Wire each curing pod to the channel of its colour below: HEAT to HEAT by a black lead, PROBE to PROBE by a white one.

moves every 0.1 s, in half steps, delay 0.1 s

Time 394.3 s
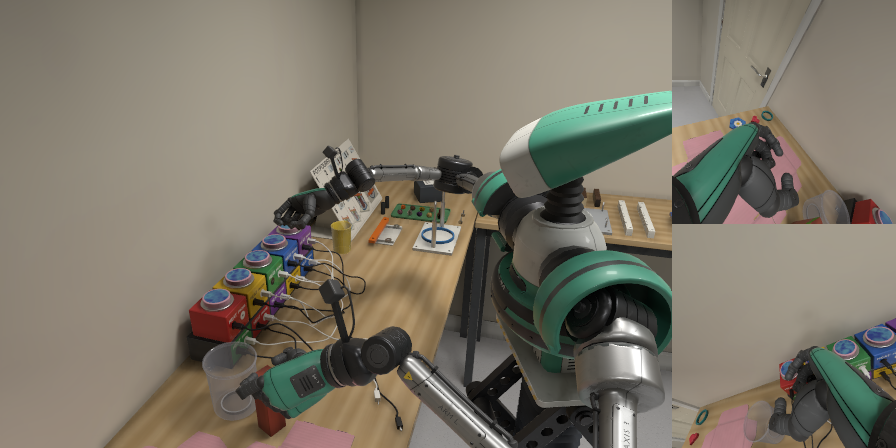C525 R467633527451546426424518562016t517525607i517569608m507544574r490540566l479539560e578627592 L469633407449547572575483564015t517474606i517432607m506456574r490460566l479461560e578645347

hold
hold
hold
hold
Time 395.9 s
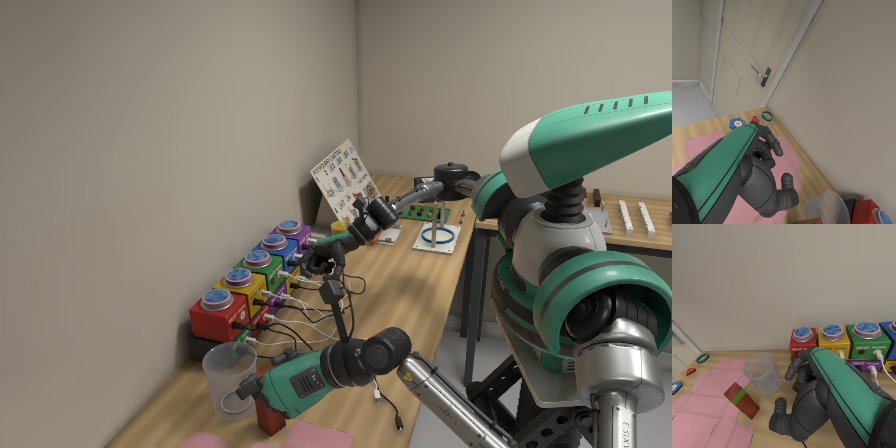C525 R487658502472567431409505541016t517525607i517569608m507544574r490540566l479539560e577632591 L469633406449547572575482564015t517474606i517432607m506456574r490460566l479461560e577645347

R547576443521478499500
R550572442521478497500e475532483
R550572442521478497500e472534479
R554570442521478499500e476538477
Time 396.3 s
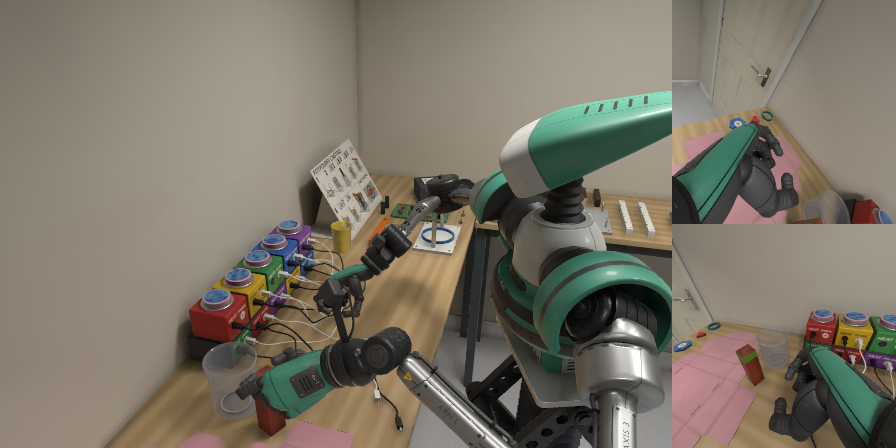C525 R498675490484577438404501526016t517525607i517569608m507544574r490540566l479539560e572639588 L469634407449547572575482564015t517474606i517432607m506456574r490460566l479461560e577645347

R558570444521480499500
R559570447521480499500
R560570448521478497500
R559570449521478497500
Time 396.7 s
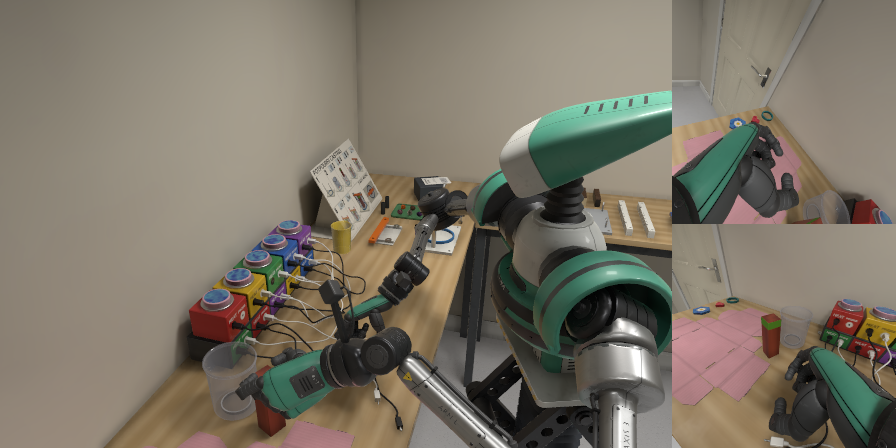C525 R511691479493586449401498510016t517525607i517569608m507544574r490540566l479539560e567648582 L469633406449547572575482564015t517474606i517432607m506456574r490460566l479461560e578645347

R556574452519480498500
R549578457519480498500e483540462
R542580465519480498500e484534465
R530572477514486498500
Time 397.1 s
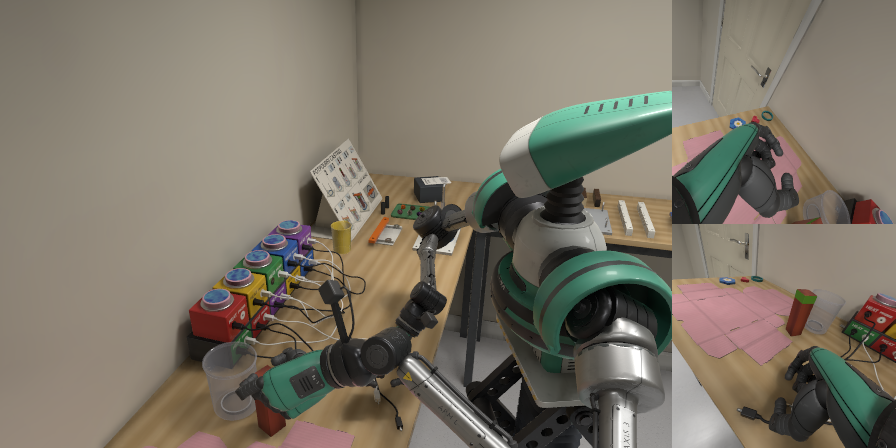C525 R523707469501592462400499494016t517525607i517569608m507544574r490540566l479539560e564658574 L469633406449547572575482564015t517474606i517432607m506456574r490460566l479461560e578645347

R520560488510490498500
R510542494
R505528498
R503514499
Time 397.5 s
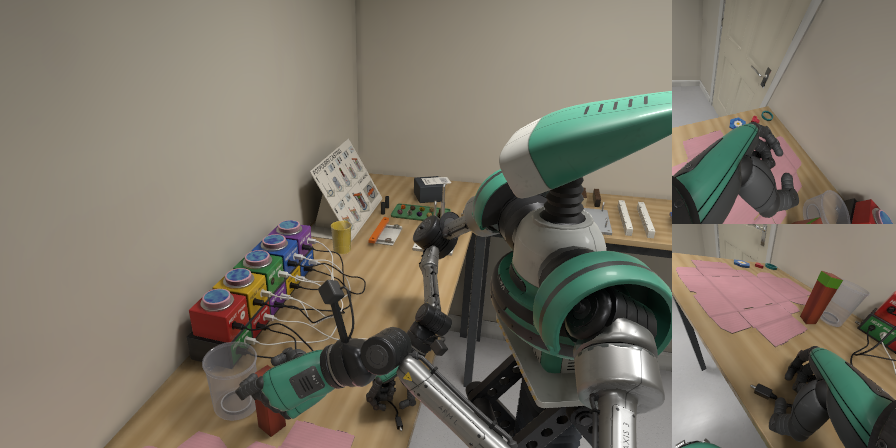C525 R527719467504595468401500488016t517525607i517569608m507544574r490540566l479539560e563664570 L469633406449547572575482564015t517474606i517432607m506456574r490460566l479461560e577645347

hold
hold
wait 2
R504506497t500505500i500495500
R505512494
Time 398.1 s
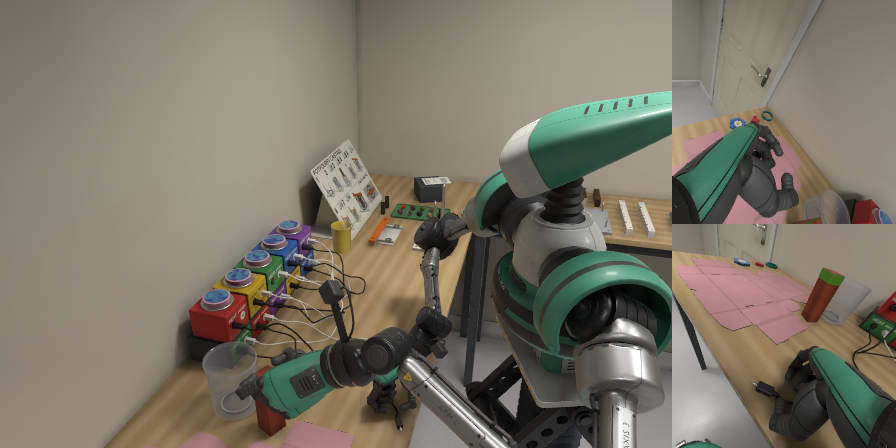C525 R527720467504594467401500488016t517525607i517568608m507544574r490540566l479539560e564664570 L469633406449547572575482564015t517474606i517432607m506456574r490460566l479461560e577645347

R506514492i500495500
R503512495t500502500i500498500
R501510498
R500506500t500500499i501496499m500500499r500500499l500500499
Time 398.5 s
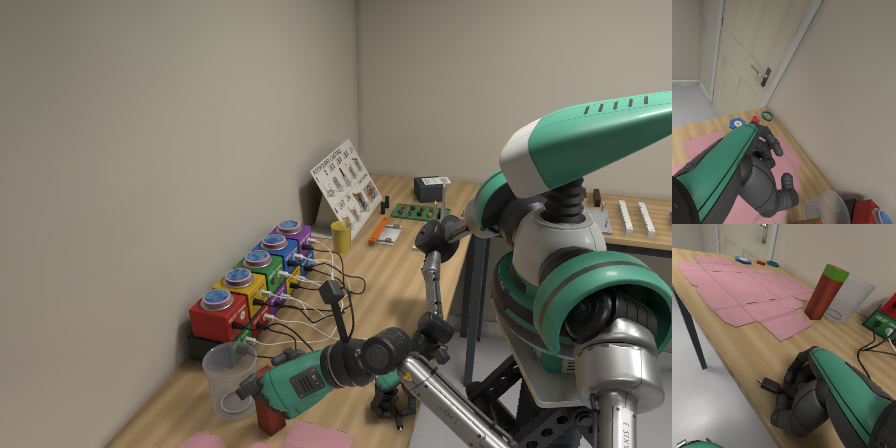C525 R528723466504595468401500488008t517530607i518563608m507544574r490540566l479539560e564666568 L469634406449547572575482564015t517474606i517432607m506456574r490460566l479461560e577645347

Ri500499500m499500500r500500499
Rt500501499i500498499
R501500498t501506498i501494498m500500498r500500498l501500498
Rt501511496i502490495m500500497r500500497l501500497
Rt500503501i500497501m500500501r500500501l500500501
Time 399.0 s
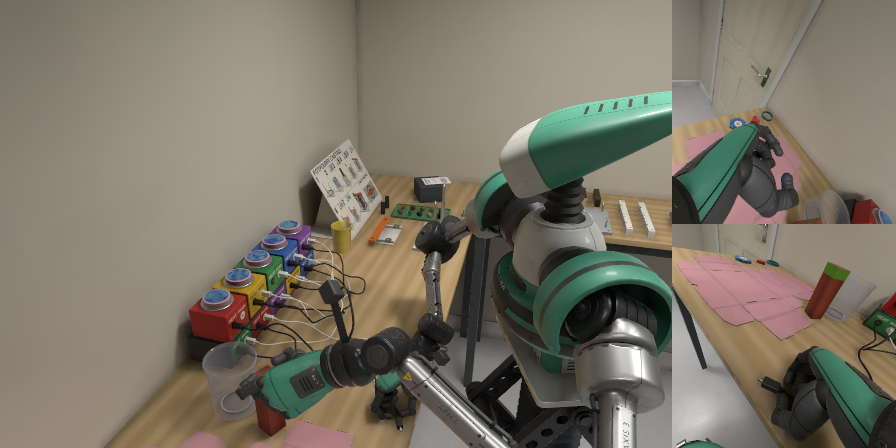C525 R528724466504594467401500488005t518532605i518560607m506544574r490540565l479539559e565666568 L469633406449547572575482564015t517474606i517432607m506456574r490460566l479461560e577645347

Rt500501502i500498502
Rt500499501i500499501m500500502l500500502
Rt500506497i501493496m500500497r500501498l500500498
Rt501512493i502488493r500500497l501500497
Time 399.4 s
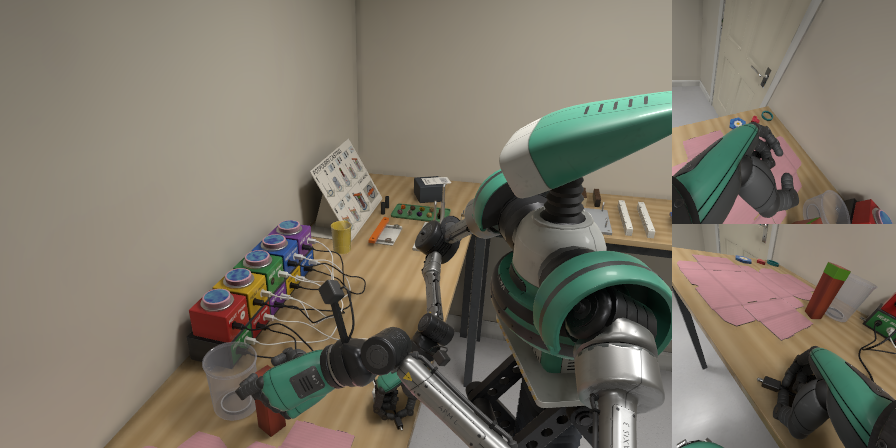C525 R528724466504594467401500488000t518536606i519556607m506544574r490540566l478539559e565666568 L469633406449547572575482564015t517474606i517432607m506456574r490460566l479461560e577645347

Rm500500497r500500497
Rm500500497r500500497l501501498
Ri501490494m500500497r500500497l501501498
Rt502512494m500500497l500500498
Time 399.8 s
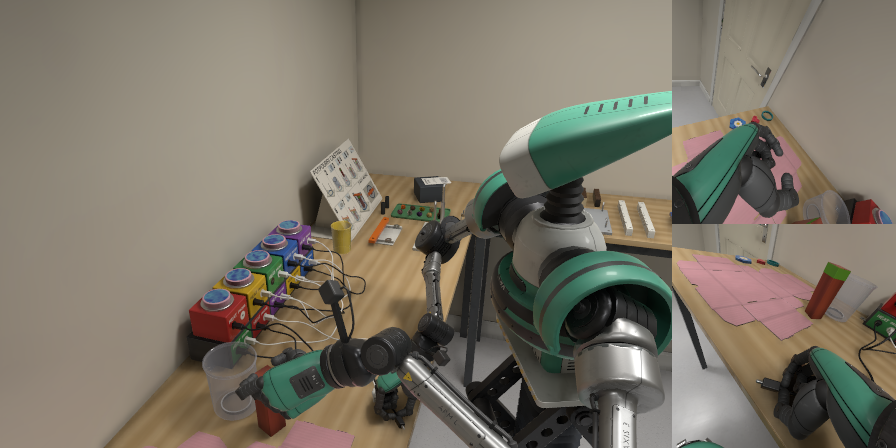C525 R528724466504594467401500488000t518538605i521553606m506544570r490540562l479539556e565666568 L469633406449547572575482564015t517474606i517432607m506456574r490460566l479461560e577645347

Ri501489494m500500497r500500497l500500498
Rt502512494m500500497l500500498
R500496500
R496478503500502500500t502513493m500500497r500501498l500501498
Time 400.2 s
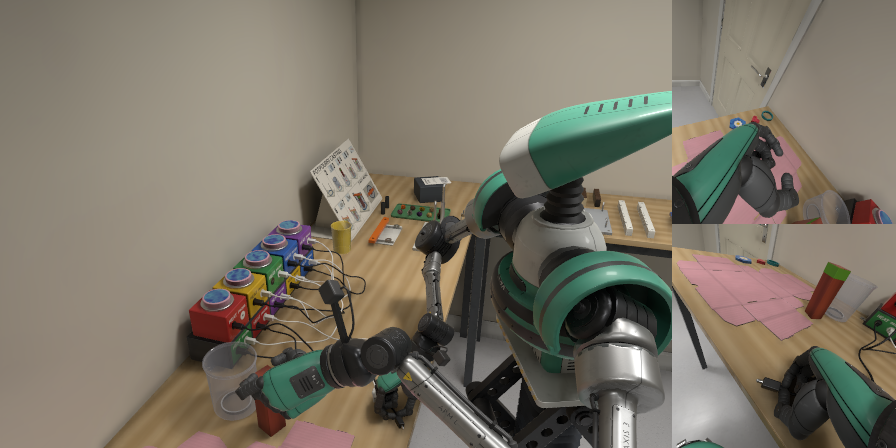C525 R528724466504594467401500488000t517538606i519553607m506544566r490540559l479540553e565666568 L469633406449547572575482564015t517474606i517432607m506456574r490460566l479461560e577645347

R493458505500506500500e490486506
R488440514499518502500e488486505
R482430522497530501500i502488493m500501499r499501499l500501499e492490503
R474436534497536501500e497492505
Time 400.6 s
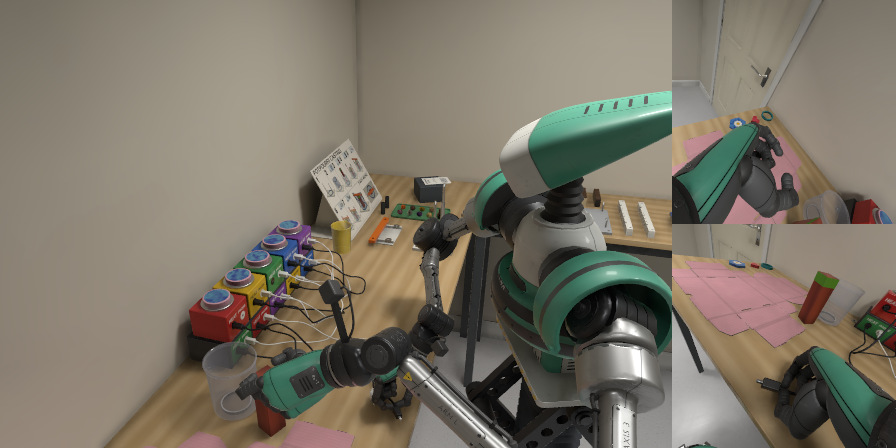C525 R526716467501594467400500494000t517538606i519553607m506544563r490541557l478541552e563664569 L469633406449547572575482564015t517474606i517432607m506456574r490460566l479461560e577645347

R466444545497538501500e499488511
R463456555497538501500r500502499e503484515
R460466561497536501500e504482518
R456476565497536501500
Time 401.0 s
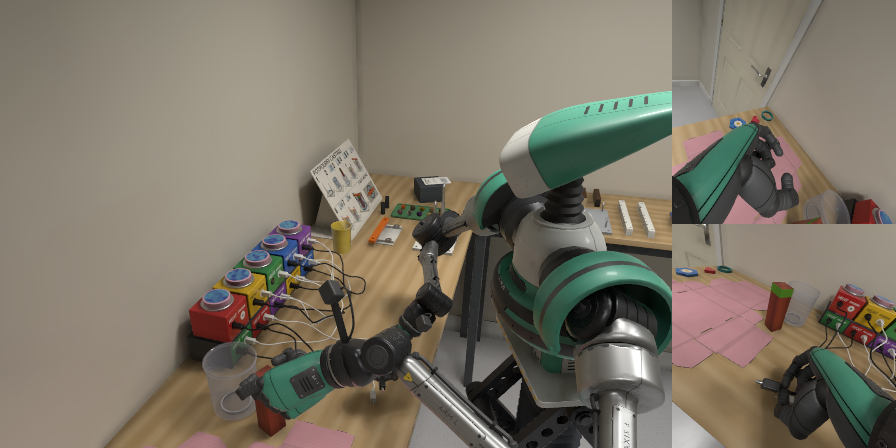C525 R519704476492594466402499522000t517538606i520552607m506545562r490542556l478542551e563662571 L469634406449547572575482564015t517474606i517432607m506456574r490460566l479461560e578645347

R456480565497538501500
R459482567499538502500
R461482568499538502500
R460482569497538501500
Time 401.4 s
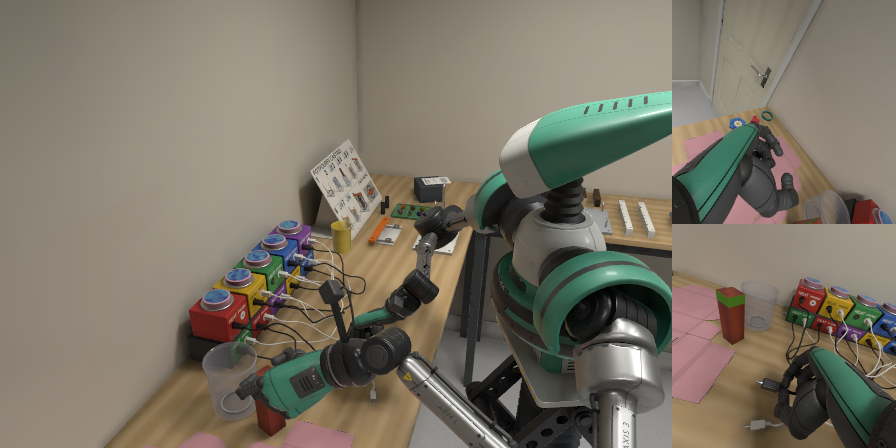C525 R509699490482593468412499548000t517538606i520552607m506545562r490543556l478542551e565658575 L469634406449547572575482564015t517474606i517432607m506456574r490460566l479461560e577645347

R462482570497538501500
R465482569499536502500e503482513
R466482570499536502500e499480511
R466480570499538502500
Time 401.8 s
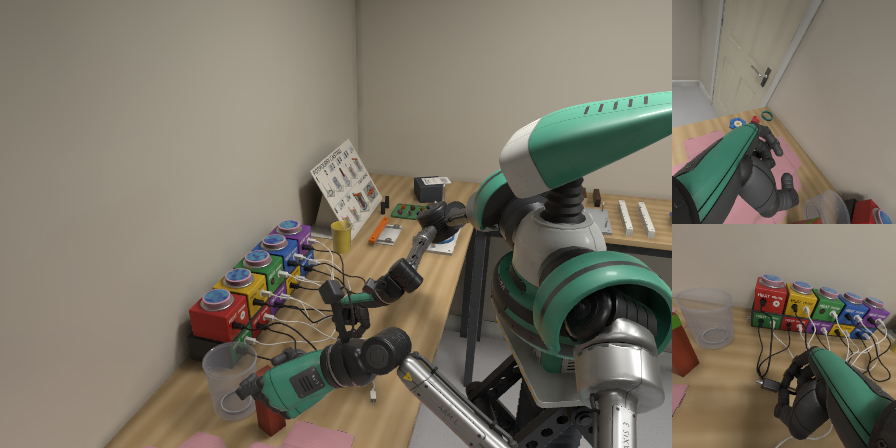C525 R500695505473592473429500570000t517538606i520552607m506545562r490543556l478542551e566655578 L469633406449547572575482564015t517474606i517432607m506456574r490460566l479461560e577645347

R469480570499538502500
R470480572499538502500
R470482572499538502500
R471482570501538503500
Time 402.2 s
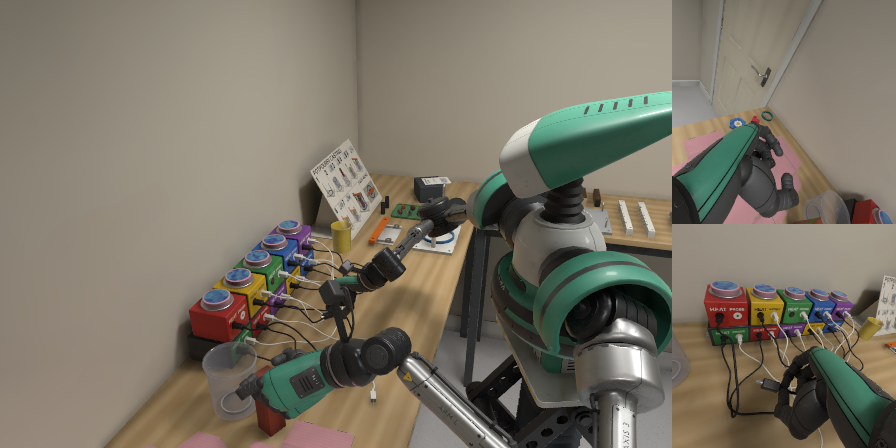C525 R493691521465592481451500587000t517538606i520552607m506545562r490543556l478542551e567653580 L469634406449547572575482564015t517474606i517432607m506456574r490460566l479461560e577645347

R470480572501536503500e494488504
R470480572500536504500e492486503
R470480572500538504500
R471484570499538502500
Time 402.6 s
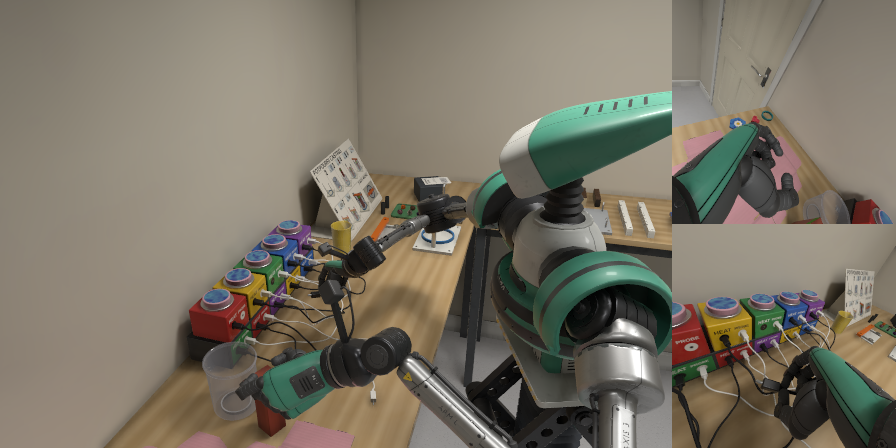C525 R485687537459591491477499597000t517538606i520552607m506545562r490543556l478542551e566650581 L469634406449547572575482564015t517474606i517432607m506456574r490460566l479461560e577645347

R469486570499538502500
R463496569501538503500
R460510565501536503500
R458528557501536503500
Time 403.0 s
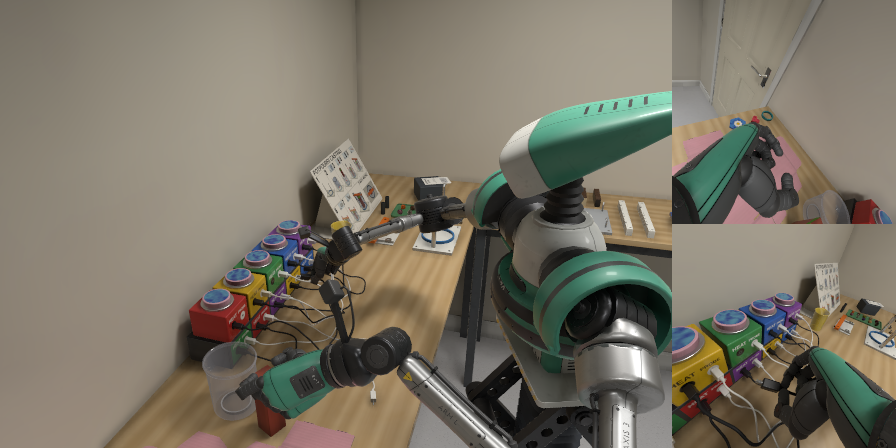C525 R478685553457590503505500600000t517538606i520552607m506545562r490543556l478542551e562651579 L469633406449547572575482564015t517474606i517432607m506456574r490460566l479461560e577645347

R457542545501536503500
R462550530501530503500
R469550518501520503500e472512468
R478540507501510503500
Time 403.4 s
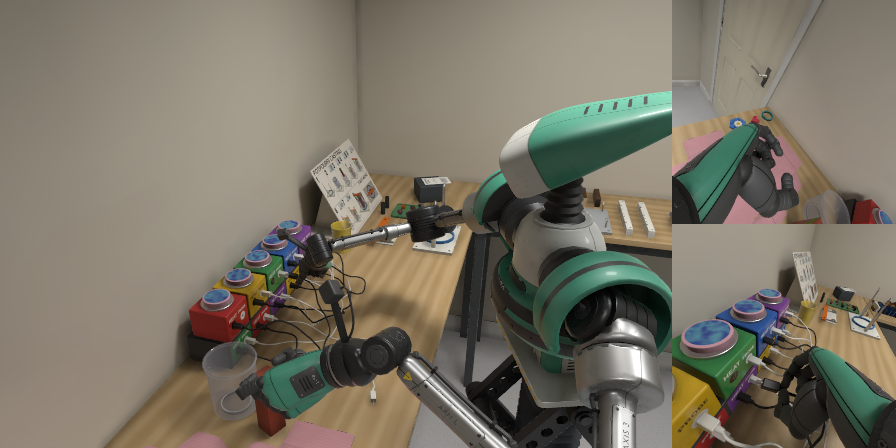C525 R469693563458590514531500595000t517538606i520552607m506545562r490543556l478542551e556654571 L469634407449547572575482564015t517474606i517432607m506456574r490460566l479461560e577645347

R487524504
R495510502
hold
hold
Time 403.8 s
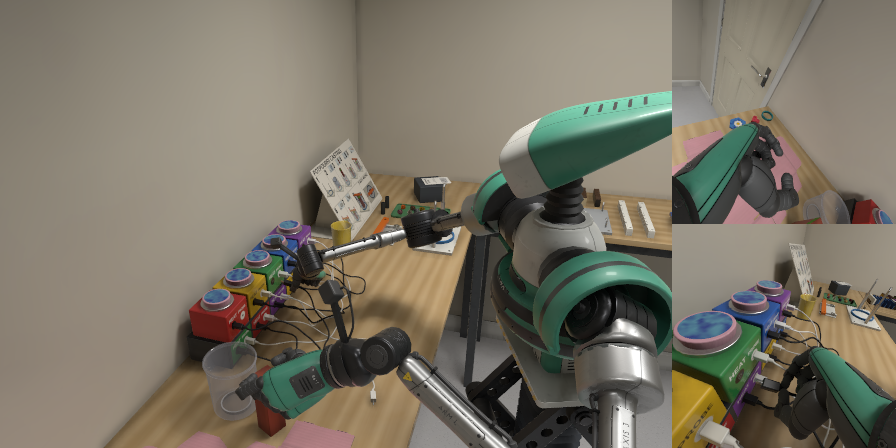C525 R466699565457589516535500594000t517538606i520552607m506545562r490543556l478542551e553656568 L469633406449547572575482564015t517474606i517432607m506456574r490460566l479461560e577645347

hold
hold
R495500502498506495500
R487500503496510491500
R484500501494512490500
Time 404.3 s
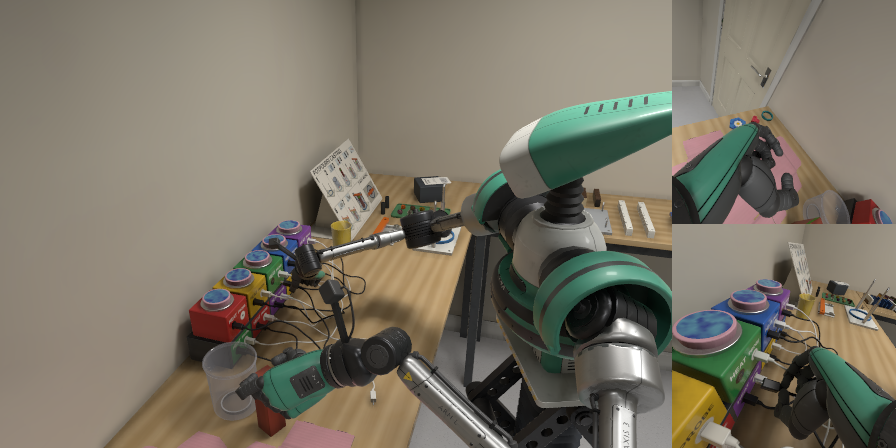C525 R465699565460590516537500593000t517538606i520552607m506545562r490543556l478542551e552656567 L469633407449547572575482564015t517474606i517432607m506456574r490460566l479461560e577645347

R486500502495512488500
R486498502497512489500
R487498503496510491500
R493498501
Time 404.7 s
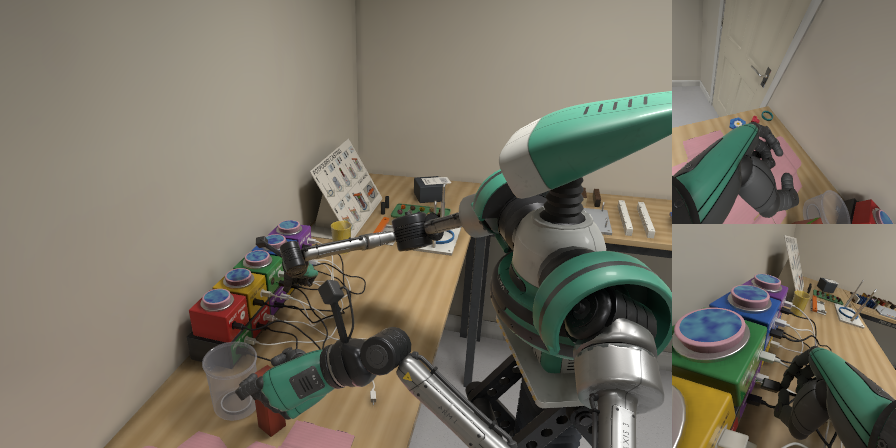C525 R462699565469594516545500589000t517538606i520552607m506545562r490543556l478542551e546654561 L469634406449547572575482564015t517474606i517432607m506456574r490460566l479461560e577645347

hold
hold
R502500501500502500500
hold
R497500501
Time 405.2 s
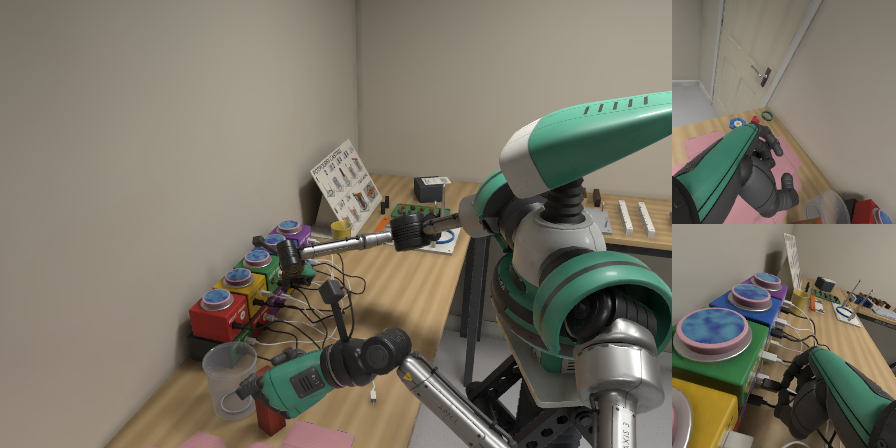C525 R461699565470594516547500588000t517538606i520552607m506545562r490543556l478542551e544653559 L469633407449547572575482564015t517474606i517432607m506456574r490460566l479461560e577645347

R494498504
R491498504
R488498505
R488496501
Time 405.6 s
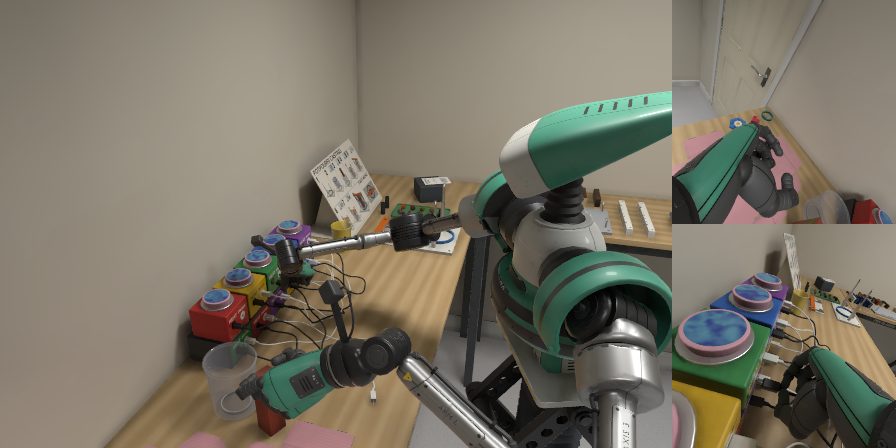C525 R460699566470594516547500588000t517538606i520552607m506545562r490543556l478542551e544653558 L469634406449547572575482564015t517474606i517432607m506456574r490460566l479461560e577645347

R490490497
R492488498
R491492500
hold
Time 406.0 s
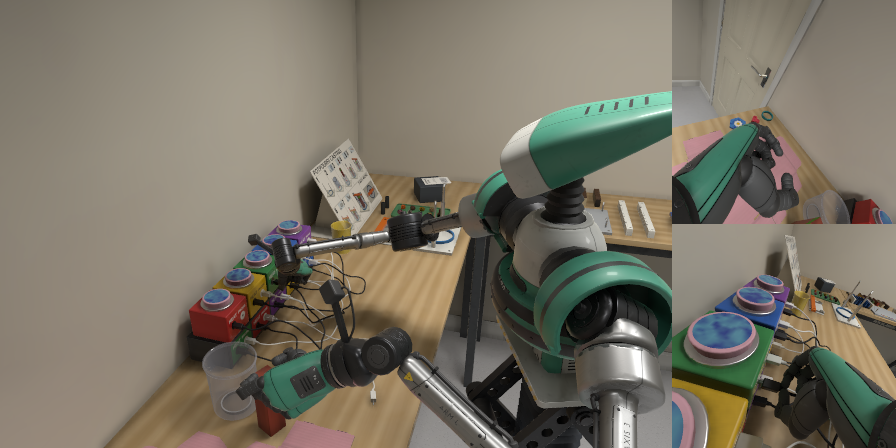C525 R459698566471594516547500588000t517538606i520553607m506545562r490543556l478542551e542652556 L469633406449547572575482564015t517474606i517432607m506456574r490460566l479461560e577645347

R492498503
hold
hold
R490498502
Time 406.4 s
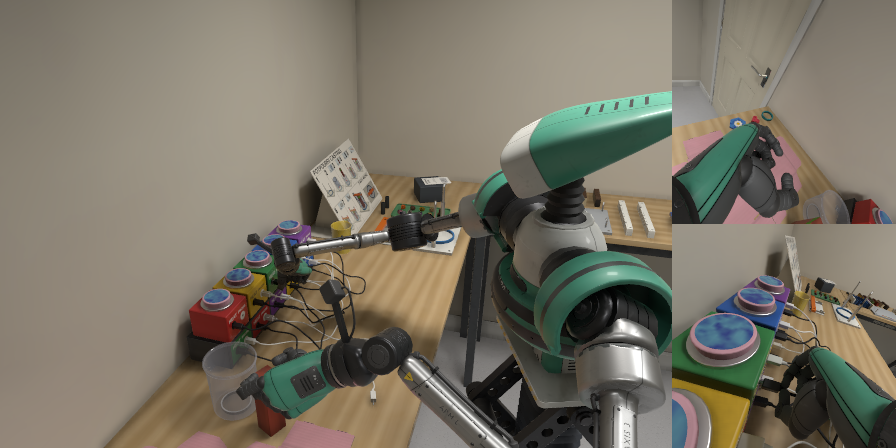C525 R458698566471594516548500588000t516538606i520553607m506545562r490543556l478542551e542652556 L469633406449547572575482564015t517474606i517432607m506456574r490460566l479461560e577645347

R487498504
R484496505
R481496506
R478498507
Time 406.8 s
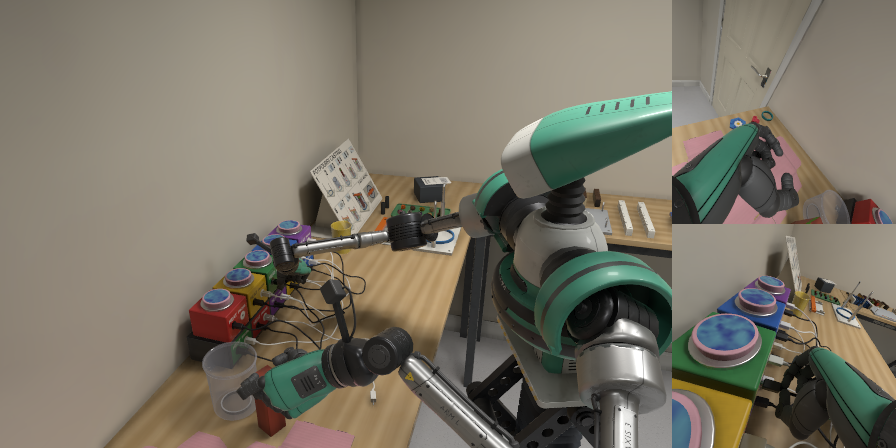C525 R458698566471594516548500588000t516538606i520553607m506545562r490543556l478542551e541651555 L470633406449547572575483564015t517474606i517432607m506456574r490460566l479461560e577645347

R479500505
hold
hold
hold
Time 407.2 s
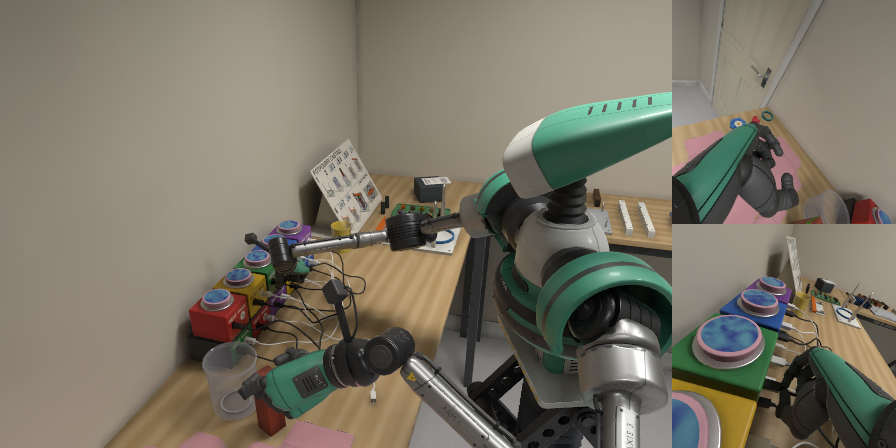C525 R457698566471594516548500588000t516538606i519553607m506545562r490543556l478542551e540651554 L470633406449546572575483564015t517474606i517432607m506456574r490460566l479461560e577645347

hold
hold
R498500504
R512500499
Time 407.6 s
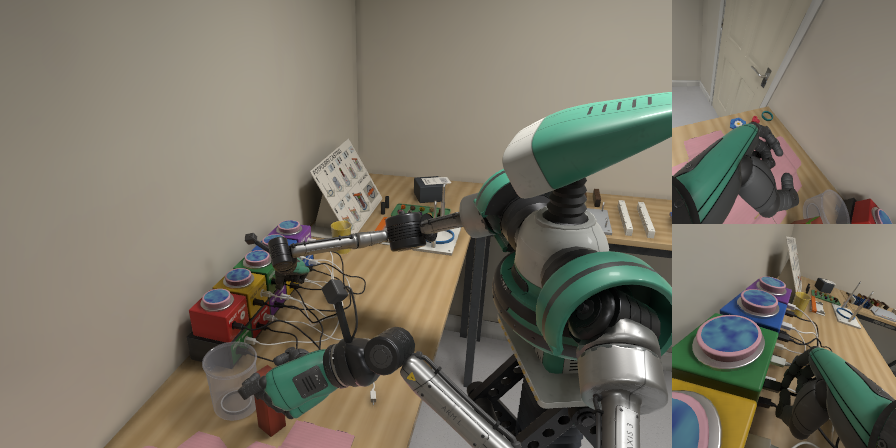C525 R457698566470594516548500588000t516538606i519553607m506545562r490543556l478542551e540651554 L470633406449546572575483564015t517474606i517432607m506456574r490460566l479461560e577645347

R510502498t503509495i501493495m500500503r500499502l500499501
R504500500t502500498i500502498m500499506r500498505l501499503
R508488497t501494500i498509500m500499510r500496507l501498507
R516474495500498500500t501494501i499509501m500499508r500498507l500499504
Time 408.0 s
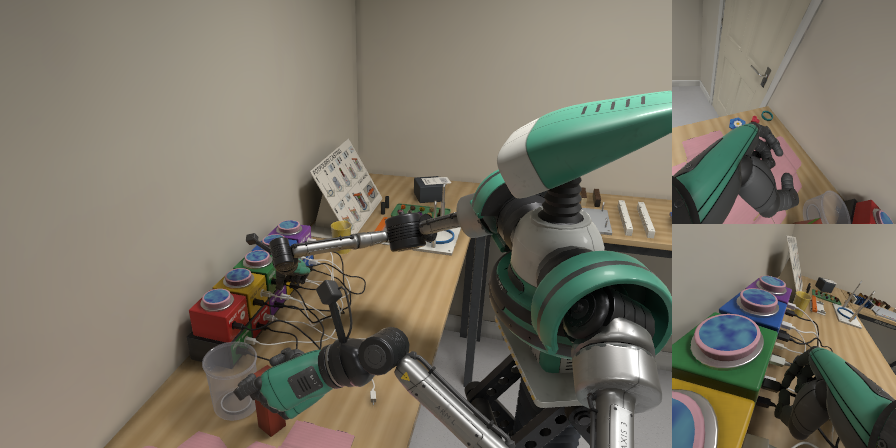C525 R457698566470594516547500588000t518537606i519555607m506544567r490542559l478541553e542652556 L468634406449547572575482564015t517474606i517432607m506456574r490460566l479461560e577645347

R525460490499488502500t500494501m500500505
R533454483501476503500t500498501m500500502r500501503l500500502e536496552
R539458473502468501500r500500502e542492555
R544466462500464500500t500497500i500503500m500500501
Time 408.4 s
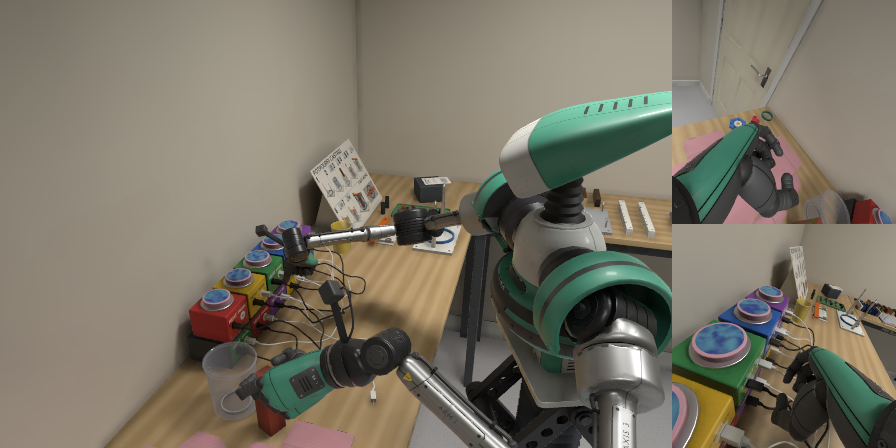C525 R464689563467594513536500593007t518531607i518563608m506543574r490540565l478540557e547652563 L469633407449547572575482564015t517474606i517432607m506456574r490460566l479461560e577645347

R547480452499462502500t500494501i499506500l500500501
R544490448499462502500
R541502447499462502500t499497500
R537508445499462502500l501500501
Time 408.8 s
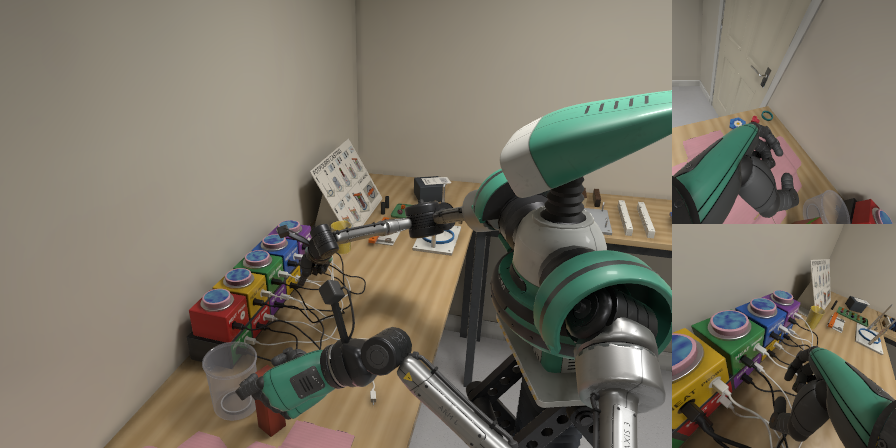C525 R473685552464593503509501600014t518526607i517568608m506543574r490540566l478540559e556651573 L469634406449547572575482564015t517474606i517432607m506456574r490460566l479461560e578645347

R538512443499462502500
R538514443501462503500l501499501
R535516444501462503500e524494519
R535514444499462502500e523490521
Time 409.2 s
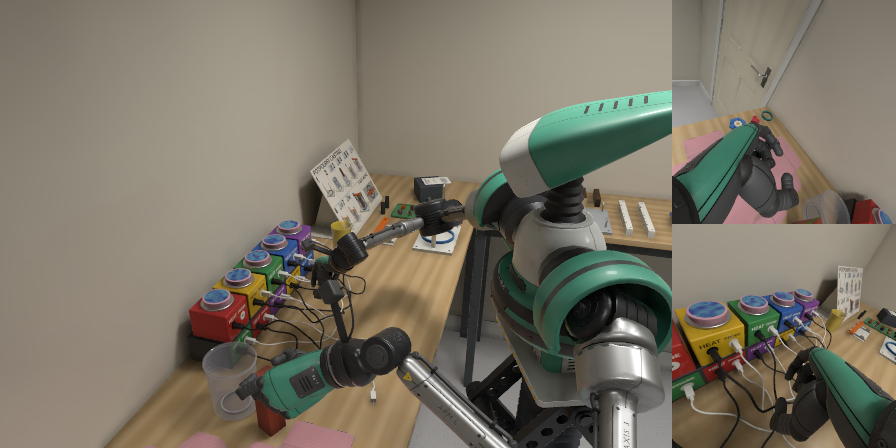C525 R482688540463592492480500598015t517526607i517568608m506543574r490540566l479539560e563652578 L469634406449547572575482564015t517474606i517432607m506456574r490460566l479461560e578645347

R535514444499462502500
R535514444499462502500
R535514444499462502500
R534514446499462502500
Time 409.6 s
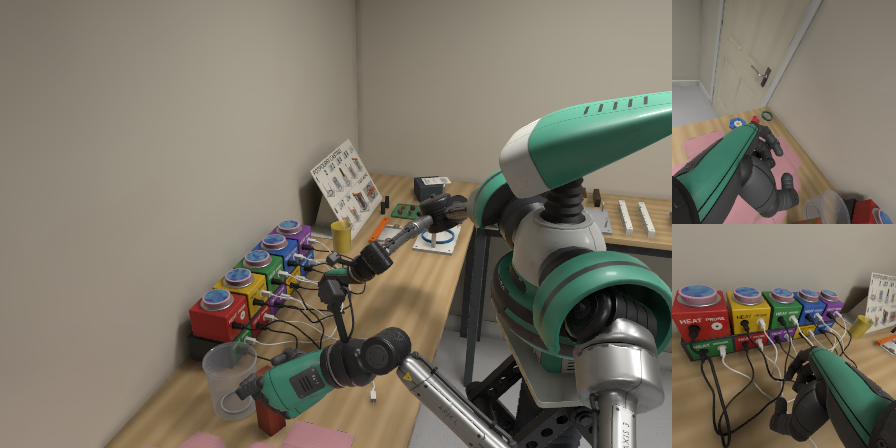C525 R489691527465592482454500589015t517526607i517568608m506543574r490540566l479539560e568651581 L469633406449547572575482564015t517474606i517432607m506456574r490460566l479461560e577645347

R535516444499462502500
R535516444497462501500
R535514444497462501500
R535514444497462501500
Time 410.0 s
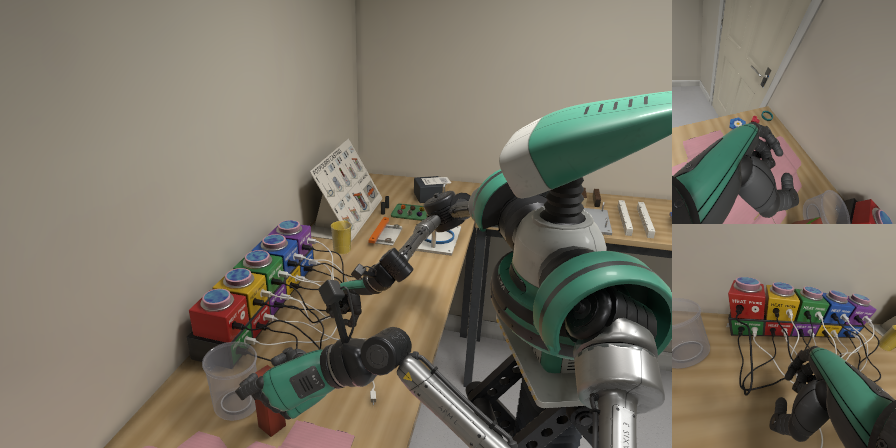C525 R498695515471591471431500572015t517526607i517568608m506543574r490540566l479539560e572650584 L469633406449547572575482564015t517474606i517432607m506456574r490460566l479461560e577645347

R535516444497462501500
R535516444499460502500
R533518445499460502500e505496503
R533522445497462501500
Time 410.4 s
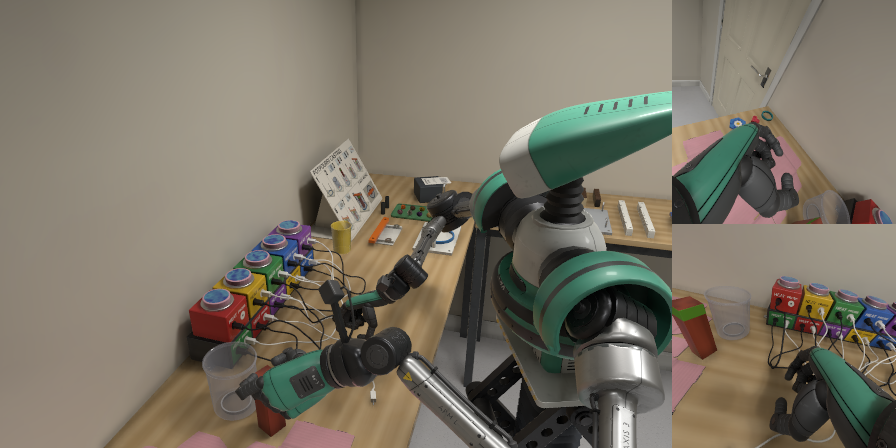C525 R506698502479591463413500549015t517526607i517568608m506543574r490540566l479539560e574651585 L469633406449547572575482564015t517474606i517432607m506456574r490460566l479461560e577645347

R531528448497462501500
R529538452497462501500
R523548460497462501500
R518556469497464501500
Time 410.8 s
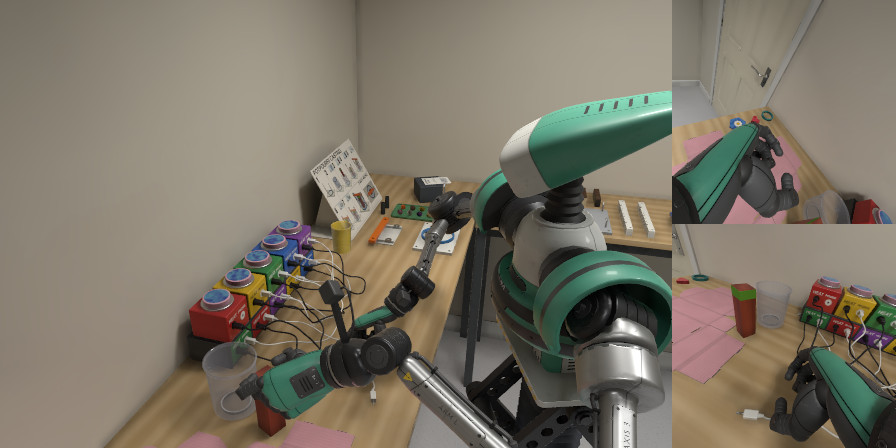C525 R513705491490590457403500523015t517526607i517568608m506543574r490540566l479539560e575652584 L469634406449547572575482564015t517474606i517432607m506456574r490460566l479461560e578645347

R510560480499468502500
R505558491500476500500
R502546496498488499500
R500530500
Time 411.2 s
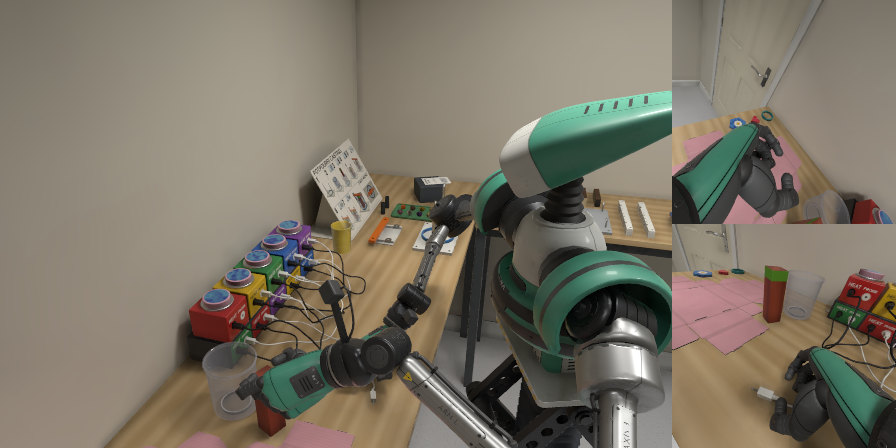C525 R515717487499589455400500502015t517526607i517568608m506543574r490540566l479539560e576654583 L469634406449547572575482564015t517474606i517432607m506456574r490460566l479461560e578645347

R502514501500500500500
R502504501
hold
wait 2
R500506496t501505500i501495500
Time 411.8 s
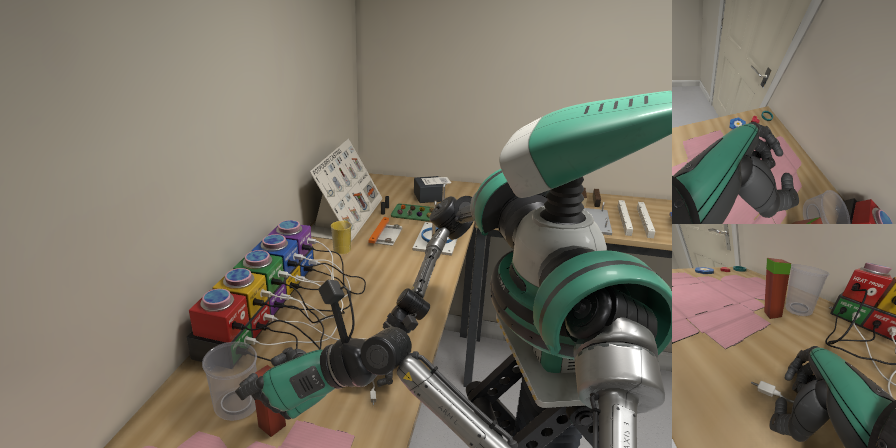C525 R515720487499589455400500501015t517526607i517568608m506543574r490540566l479539560e577655583 L469633406449547572575482564015t517474606i517432607m506456574r490460566l479461560e578645347

R500514491
R500516491500502500500t500501499i500499499
R501514494t500504498i500496498m500500498r500501498l500501498
R501510498t500501500i500498500m500501500r500501500l500501500e495502497
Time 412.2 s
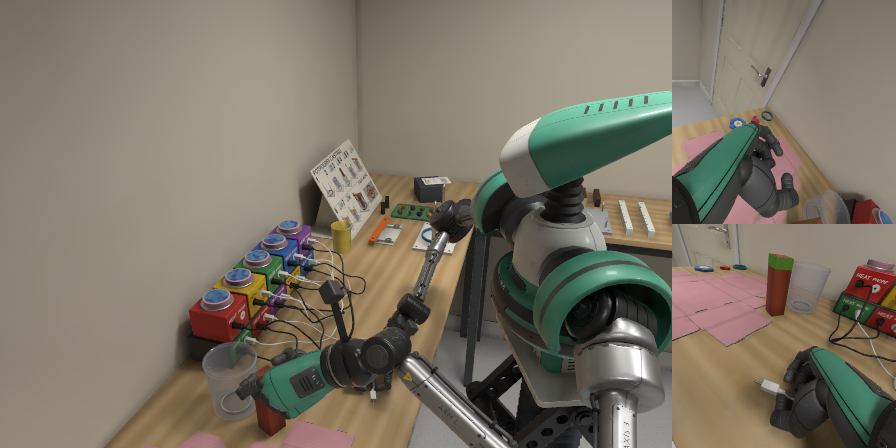C525 R515723486499589455400500502010t517529606i518565608m506543574r490540566l479539560e576658581 L469634406449547572575482564015t517474606i517432607m506456574r490460566l479461560e578645347

R500508500t500501499i500496499m500500499r500500499l500500499
Rt501506498i502491497m500500497r500500498l500500498
Rt501510496i502489495r500500497
Rt500500502i500500502m500500502r500500501l500500501
